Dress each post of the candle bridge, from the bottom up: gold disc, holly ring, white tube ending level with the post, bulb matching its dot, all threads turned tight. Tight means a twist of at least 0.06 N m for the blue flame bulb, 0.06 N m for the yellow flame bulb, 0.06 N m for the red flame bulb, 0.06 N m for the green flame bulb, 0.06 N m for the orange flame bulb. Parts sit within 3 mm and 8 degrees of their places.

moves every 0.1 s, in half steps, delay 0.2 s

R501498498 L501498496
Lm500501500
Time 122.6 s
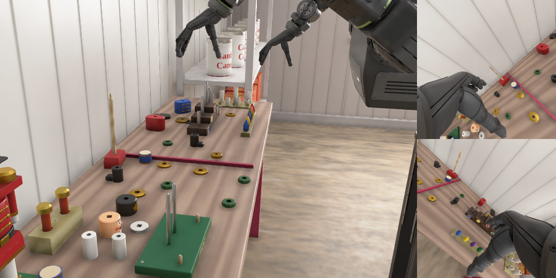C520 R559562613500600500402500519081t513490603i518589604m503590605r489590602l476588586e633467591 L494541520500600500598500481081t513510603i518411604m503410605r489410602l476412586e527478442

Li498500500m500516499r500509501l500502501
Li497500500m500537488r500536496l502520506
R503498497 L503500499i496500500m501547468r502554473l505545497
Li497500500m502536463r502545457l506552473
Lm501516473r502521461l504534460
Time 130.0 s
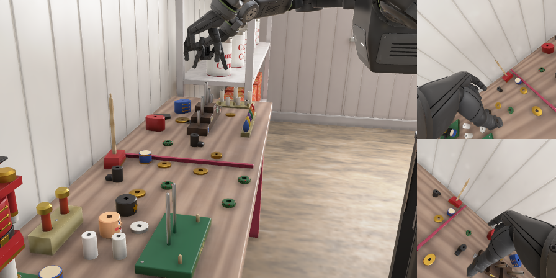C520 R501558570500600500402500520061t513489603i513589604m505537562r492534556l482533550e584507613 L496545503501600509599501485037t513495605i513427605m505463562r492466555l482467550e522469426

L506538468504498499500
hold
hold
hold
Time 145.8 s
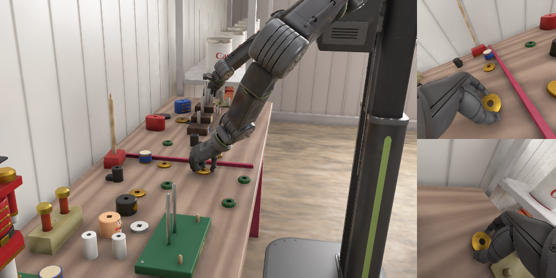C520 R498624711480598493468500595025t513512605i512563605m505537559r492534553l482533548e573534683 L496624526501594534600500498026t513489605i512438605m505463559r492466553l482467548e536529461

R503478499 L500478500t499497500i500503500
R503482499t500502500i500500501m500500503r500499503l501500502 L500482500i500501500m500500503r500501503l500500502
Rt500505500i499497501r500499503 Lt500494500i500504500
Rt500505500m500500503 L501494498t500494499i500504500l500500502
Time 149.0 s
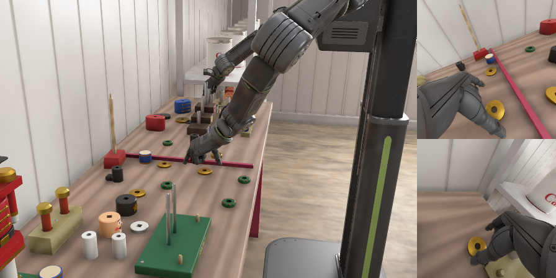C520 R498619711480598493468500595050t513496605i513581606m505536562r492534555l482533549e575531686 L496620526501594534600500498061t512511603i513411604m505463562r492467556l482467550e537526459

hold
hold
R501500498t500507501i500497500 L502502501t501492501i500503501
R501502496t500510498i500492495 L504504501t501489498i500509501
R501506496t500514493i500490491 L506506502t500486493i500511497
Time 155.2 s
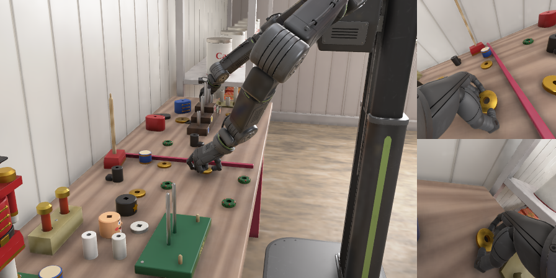C520 R494628710478597493468500595025t513514590i513564591m505538554r492535548l482534544e570539679 L498627527501594534600500498024t514486591i513436591m506462554r491465548l482466544e537532462

R504500499491500527500
R503498499
R503494499
R500486500
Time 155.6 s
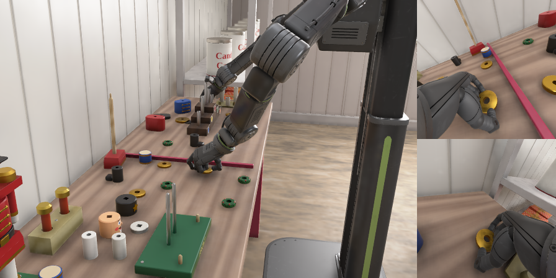C520 R494628710460591487468500595025t513514590i513564591m505538554r492535548l482534544e575540681 L498627527501594534600500498024t514486591i513436591m506462554r491465548l482466544e537532462

R502480501
R502480501501500498500
hold
hold
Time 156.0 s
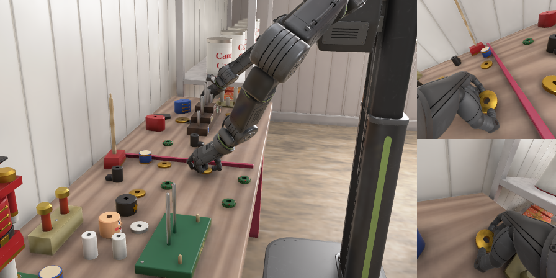C520 R494626710459590486468500595024t513514590i513564591m505538554r492535548l482534544e576539682 L498627527501594534600500498024t514486591i513436591m506462554r491465548l482466544e537532462

hold
hold
R503490490501496498500 L503488518
R506484481501490498500 L502474540500502500500e478494516
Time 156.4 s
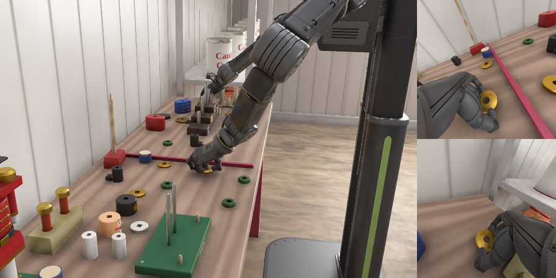C520 R494625710460591486468500595024t513514590i513564591m505538554r492535548l482534544e576538683 L498627527501594534600500498024t514486591i513436591m506462554r491465548l482466544e537532462

R510472470499482496500 L503460577500506500500e462492532
R513466460499476496500 L502452604500512500500e449494549
R515460454497470495500 L502446625499514497500e440494562
R516460451498466493500 L503446633499516497500e436496574
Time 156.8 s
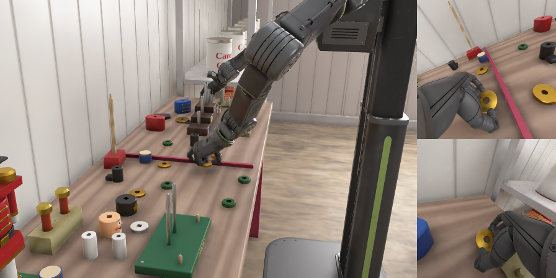C520 R495622707462591484462500593024t513514590i513564591m505538554r492535548l482534544e578536684 L498623534501594534600500497024t514486591i513436591m506462554r491465548l482466544e534531464

R517458449498464493500 L502444635499518497500e436492582
R516458451498464493500 L504446636499518497500e438490589
R516458451498464493500 L502446635499520497500e439484596
R516460451498464493500 L502446635499520497500t500495499e444482602
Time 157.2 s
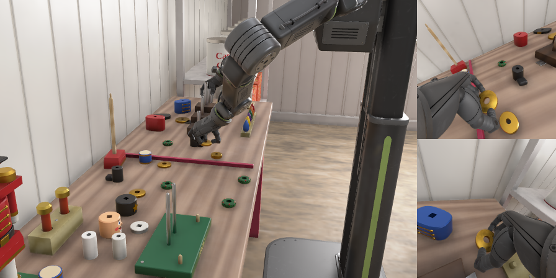C520 R497615698470593477444503583024t513514590i513564591m505538554r492535548l482534544e583528690 L498613559506594532599498486024t514486591i513436591m506462554r491465548l482466544e522530478

R514458450498464493500 L502444637499520497500e450482608
R514458450498464493500 L502444637499520497500t500496499i500503500e456476610
R515458446498464493500 L502444635499520497500t500497499i500502500m500501502r500500501l500500501e461470614
R516460444498464493500t501504499 L502444635499520497500e469468616
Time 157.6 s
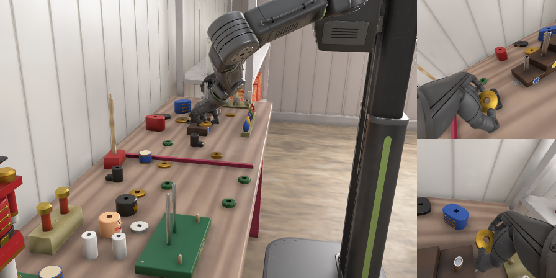C520 R500609690479593471428506570024t513514590i513564591m505538554r492535548l482534544e586522693 L498605581511595530597496475024t514486591i513436591m506462554r491465548l482466544e513527495

R516464444498466493500 L502444635499520497500r500501502e477466617
R515472446498472493500 L502444635501518498500m500500501l501500501e485466617
R514488458497480495500 L502444635501518498500e493464620
R510502470 L502444635501518498500i500504499e502466618
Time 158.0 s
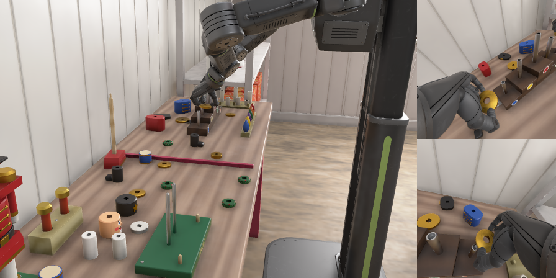C520 R502604682488594468418509556024t514514591i513564591m505538554r492535548l482534544e588517694 L498597601516595528594494466024t514486591i513436592m506463556r491465550l482466545e509523509

R506506481 L503444633499518497500t500496499r500499499e510466617
L503446633499518497500m500500499l500500499e521484616
L503448633501516498500t500495499i500505499r500499498e533512607
L505458628501514498500m500499498e544538605
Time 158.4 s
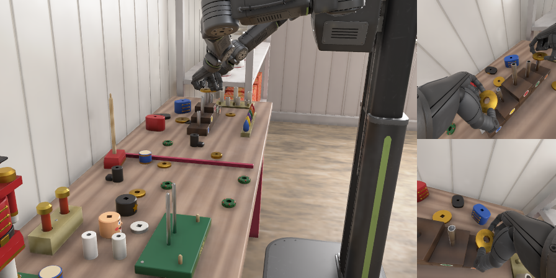C520 R504604678492594466414511551024t514514591i513564591m505538554r492535548l482534544e588516694 L498587626521595525589492455024t514486591i513436592m506463556r491465550l482466545e509516534

L505480602l500500499e548552587
L502502570502506501500e542550564
L501512536e530540537
hold
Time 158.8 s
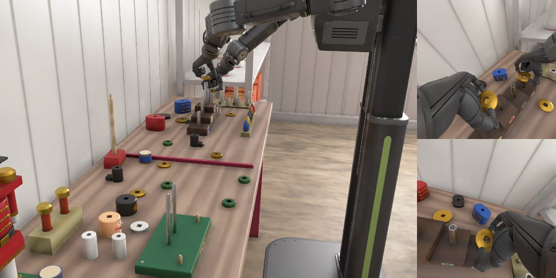C520 R504604678492594466415511551024t514514591i513564591m505538554r492535548l482534544e588516694 L499583645523594523586491449024t514486591i513436592m506462554r491464549l482466544e515522549

Lt500496499i500504500
Lt500497499i500503500m500501501l500500501
Lr500500501
Lm500501502
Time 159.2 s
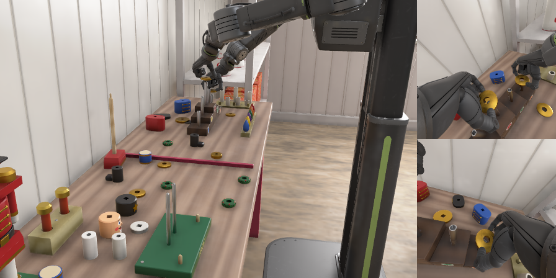C520 R504604677492594466415511551024t514514591i513564591m505538554r492535548l482534544e588516694 L498584647523594523586492449024t514486591i513436592m506462554r491464549l482466544e517525550

Lr500501502l501500501
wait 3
R500506500502500501500 L501506498499500497500
R501514503504500499500 L501512498e510518508
R501520503 L503516499e513526506
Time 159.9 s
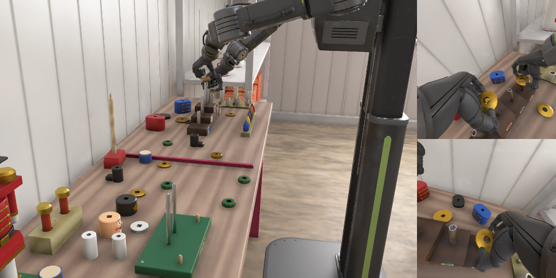C520 R504604677492594466415511551024t514514591i513564591m505538554r492535548l482534544e588517694 L498584647523594524586492449024t514486591i513436592m506463556r492465551l482466546e517525550

R501520503 L503518499501500498500e513528504
R501522498 L501524496e513528504
R501526498t499504499i501496499 L501532496e517532506
R501542498 L503548497e525542508
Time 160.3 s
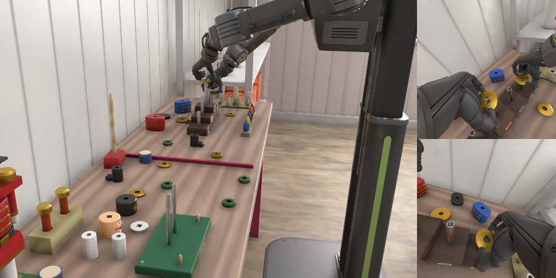C520 R504607678492594467415510551024t514514591i513564591m505538554r492535548l482534544e586518693 L498587647524594523585490449024t514486591i513436592m506463556r492465551l482466546e519529551

R503558499 L503566497
R501562498 L503580497
R503556499 L503584497
R503536497 L503574497
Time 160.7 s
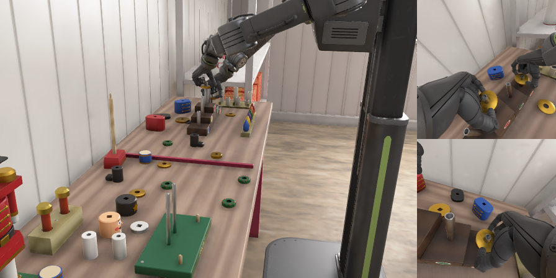C520 R504615678492594467415510551024t513514591i514564591m505538554r492535548l482534544e583523691 L498595647525594523585490449024t514486591i513436592m506463556r492465551l482466546e523536552

L501560496
L501538496
hold
R501498498
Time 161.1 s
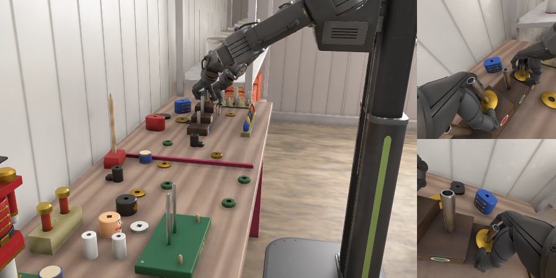C520 R504621678492594467415510551024t513514591i514564591m505538554r492535548l482534544e582526690 L498607647525594523585490449024t514486591i513436592m506463556r492465551l482466546e528540555

Lm500500501
hold
hold
Rt500502500i500498500 Lt500499500i500502500
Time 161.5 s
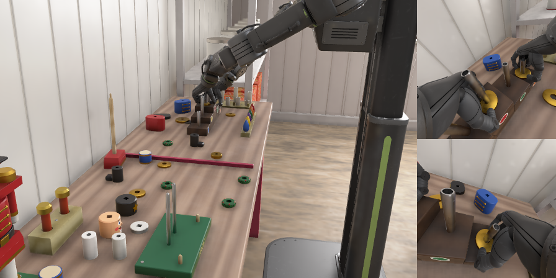C520 R504621678492594467415510551024t513514591i514564591m505538554r492535548l482534544e582527690 L498609647524594523585491449024t514486591i513436592m505463557r492465551l482466546e529541556

R501496498t499500500i500499500 L503496497t499500500i500501500m500500499
Rt500499500i500501500 Lt500501500i500499500
R501492498t498498500i500502500 L503492497t499502500i500498500
R503472497t499498500i500503500 L501478496t499503500i500497500
R503446497t500496501i500505500m500500501r500500501l500500501e508462513 L501460492t499503500i500497500
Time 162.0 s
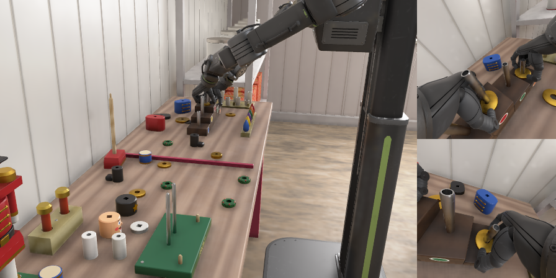C520 R504621678492594467415510551025t513513591i514564591m505538554r492535548l482534544e582526690 L498609647524594523585490449025t513486591i513435592m506463557r492465551l482466546e529541556

R503410497t501495502i499506502m500499504r500499504l500500502 L497438476500496500500t500506503i499494502m500500503r500500502l500500501
R504384493i499505503m500499506l500499503 L489426455499490502500m500500504r500501503l500501502e446472438
R514372475500496500500m500499506 L480438424499484502500t501503502m500500505r500501504l500501503e441478416
R529382450498492499500m500500504r500500503l500500502 L474460399499478502500t500501500l500501502
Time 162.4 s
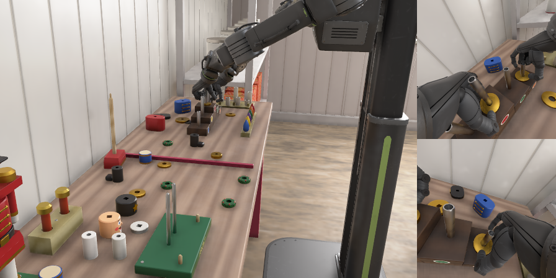C520 R504611678492594468415510551032t512509592i513570592m505537556r492534551l482534545e585519693 L498602645524594523586491450032t513491592i513430593m506464558r492465552l482466546e524538550

R545416418497486501500t500499500m500500503r500500502l500500501 L471488381500474500500l500501502
R558454393497482501500l500500501 L469504376500472500500l500500501
R566490374499478502500r500500502l501499502 L469514374500472500500l501500501e484514394
R570508367499478502500 L467518374499470502500e491512398
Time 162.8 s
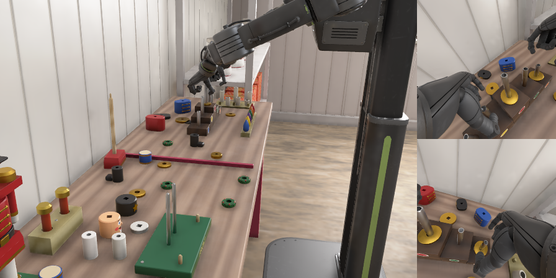C520 R508594670493594467412510547035t513507593i513572594m505537562r492534554l482534548e594512696 L494596630520594526592492461035t513493593i512428594m505464562r492466555l482467549e516538533

R571516365497476501500l500500501 L467520374499468502500e497510400
R571518365497474503500l500500501 L467520374499468502500e502510404
R571520365497474503500 L469518376499468502500e507508408
R571520365497474503500 L469516376499468502500e512506411
